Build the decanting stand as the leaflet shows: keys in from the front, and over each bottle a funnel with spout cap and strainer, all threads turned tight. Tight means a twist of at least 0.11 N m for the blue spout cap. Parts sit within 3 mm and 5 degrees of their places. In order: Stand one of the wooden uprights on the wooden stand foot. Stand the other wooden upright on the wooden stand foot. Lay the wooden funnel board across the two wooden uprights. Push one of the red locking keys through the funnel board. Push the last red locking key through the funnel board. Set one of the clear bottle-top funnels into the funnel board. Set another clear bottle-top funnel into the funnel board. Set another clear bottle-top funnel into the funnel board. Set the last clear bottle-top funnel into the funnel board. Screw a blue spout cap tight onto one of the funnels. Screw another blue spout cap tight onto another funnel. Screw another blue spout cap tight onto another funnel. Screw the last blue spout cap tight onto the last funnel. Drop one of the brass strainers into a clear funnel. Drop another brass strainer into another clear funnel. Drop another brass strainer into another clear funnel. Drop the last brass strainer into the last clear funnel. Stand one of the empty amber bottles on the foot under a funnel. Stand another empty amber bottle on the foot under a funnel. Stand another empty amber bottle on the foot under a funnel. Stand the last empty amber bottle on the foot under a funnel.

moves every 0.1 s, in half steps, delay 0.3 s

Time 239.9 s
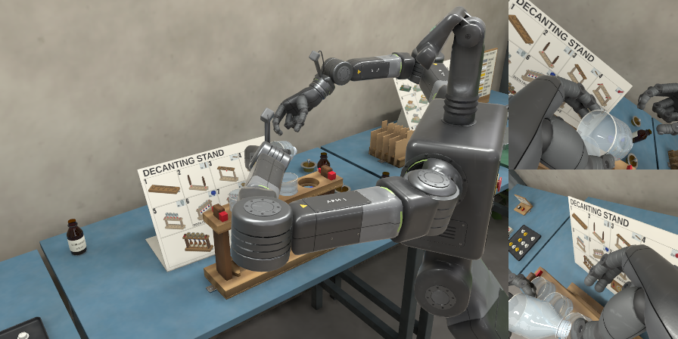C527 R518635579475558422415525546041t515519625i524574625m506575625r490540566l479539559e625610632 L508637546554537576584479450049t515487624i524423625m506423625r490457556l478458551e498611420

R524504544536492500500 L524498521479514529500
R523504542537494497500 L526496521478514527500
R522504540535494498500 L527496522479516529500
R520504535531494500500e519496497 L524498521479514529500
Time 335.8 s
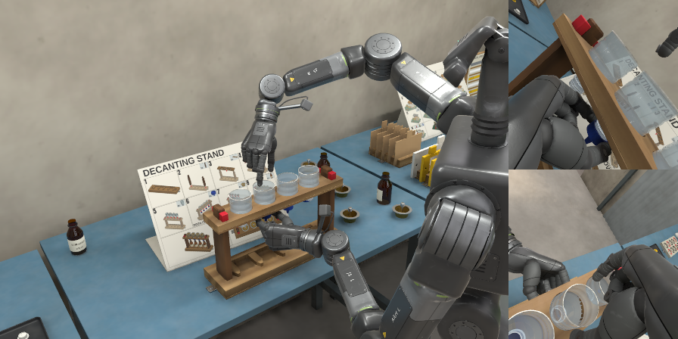C527 R501653547500600499463499407044t515506624i515587625m506543574r490540566l479539559e580589584 L500683545463500593593500537014t516474624i515434625m507455563r490457556l478458551e559700437

hold
hold
L504498498502500499500
hold
hold
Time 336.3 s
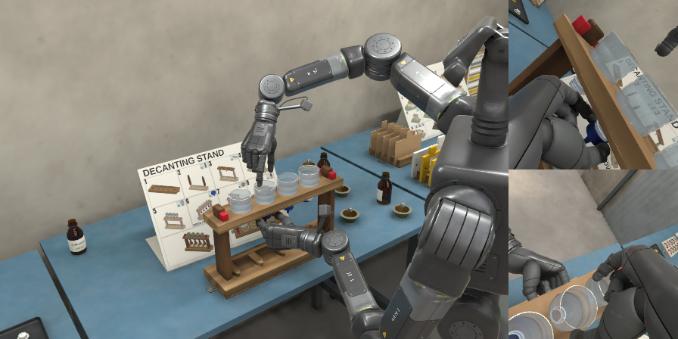C527 R500653546500600499463500407044t515506624i515587625m506543574r490540566l479539559e580589583 L500683545463500593593500537014t515474624i515434625m507455563r490457556l478458551e559700437

hold
Lt501490498i501510498
Lt499500500i500501500
Lt500501500i500499500
Lt500502500i500499500
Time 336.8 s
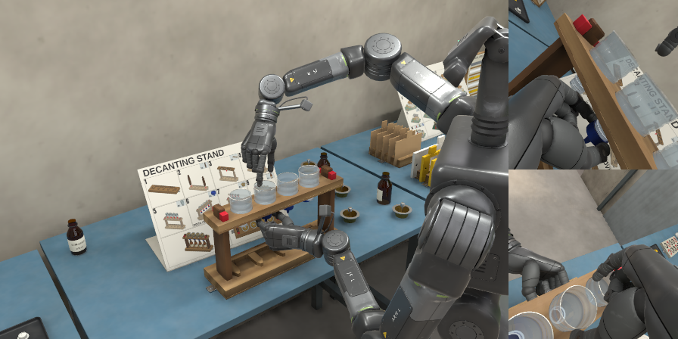C527 R500653546500600499463499407044t515506624i515587625m506543574r490540566l479539559e580589583 L500683545463500593593499537014t515474624i515434625m507455563r490457556l478458551e559700437

Lt500502500i500498500
Lt500502500i500498500
Lt500506500i500493500m500501504r500502504l500502503
Lm500501506r500501503
Lm500500506r500502507l501502506
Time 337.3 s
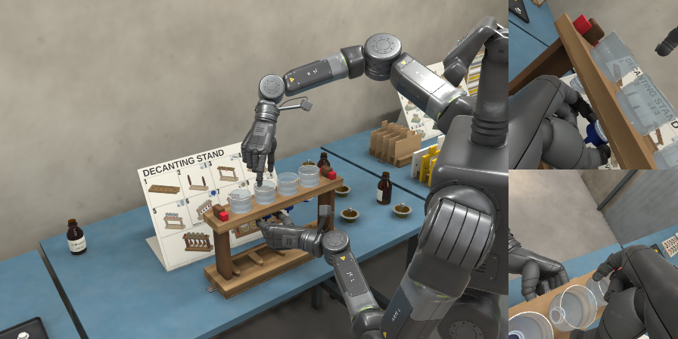C527 R500653546500600499463500407044t515506624i515587625m506543574r490540566l479539559e580589583 L500683545463500593593499537018t515476624i515432626m507455563r490457556l478458551e559700437

Lt501501500m500500506r500500504l500500504
Lm500500506r500500504l500500502
Lr500500502l500500502
R501494497 L508498485r500500502
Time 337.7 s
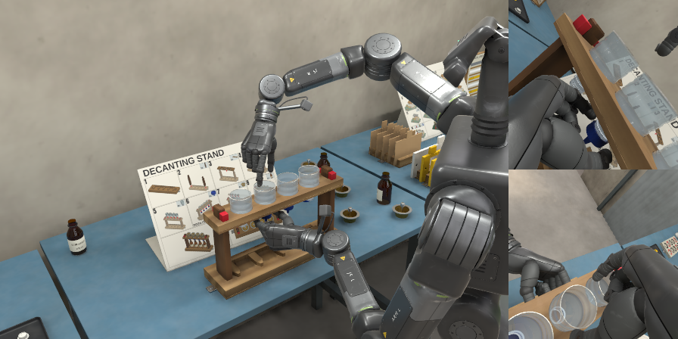C527 R500653546500600499463499407044t515506624i515587625m506543574r490540566l479539559e580589583 L500683545463500593593499537026t514482624i515425626m507456568r490458560l478460554e559700437

R501488497 L517500462
R503482496 L522500437r500501501l501500501
R503478496 L521498416r500501501
R503478496 L508490400498502501500r500501501e500500402
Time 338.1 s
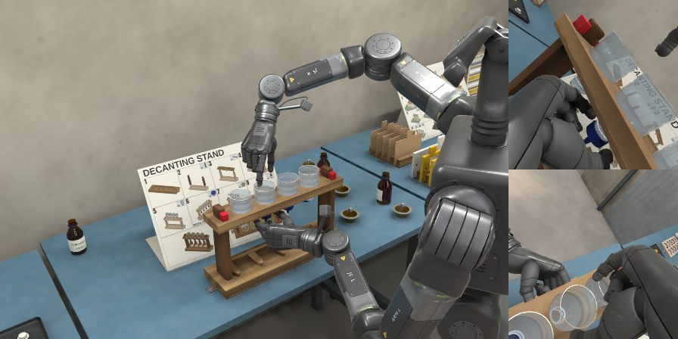C527 R500653546500600499463499407044t515506624i515587625m506543574r490540566l479539559e580589583 L501683544463500593593499537026t515482624i515424626m507456574r490459564l478460558e560700436

R501478497 L492480394494504501500l500501501e481490391
R498478496 L479468403487510500500r500500501e458476394
R499480498 L474458417478516500500e434462399
R501484497 L473452433472518503500e412446410
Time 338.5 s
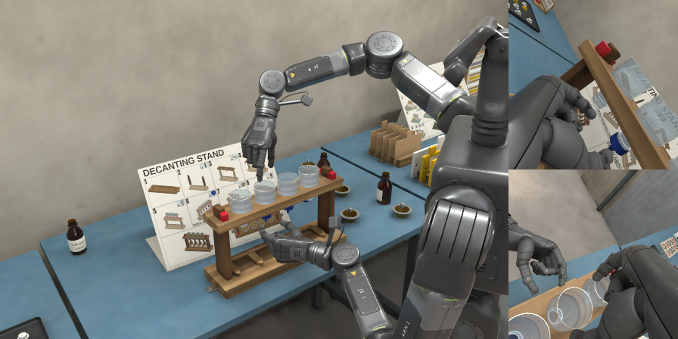C527 R501649546500600499463499407044t515506624i515587625m506543574r490540566l479539559e580587583 L504683529463500593593500537026t515482624i515424626m507456574r490460565l479460559e563701420

R502486499 L476452447468520503500
R502490499 L478452455468520503500
L478452455467522501500
R503498501 L479454454467522501500
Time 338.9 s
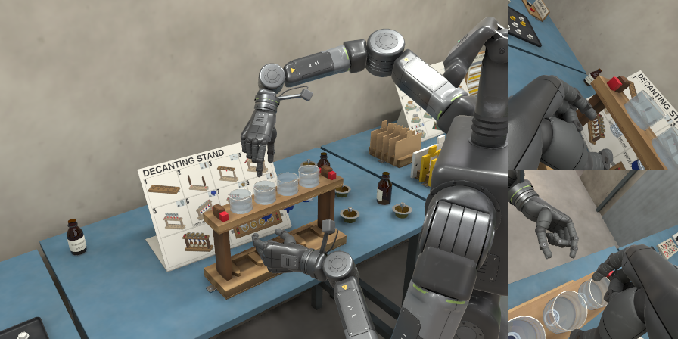C527 R501646546500600499463500407044t515506624i515587625m506543574r490540566l479539559e581586582 L500676511472514595596505528026t515482624i515424626m507456574r490460566l478461559e550694399

L479454454467520501500
L479454454467520501500
L479454454467522501500
L480454456469522500500
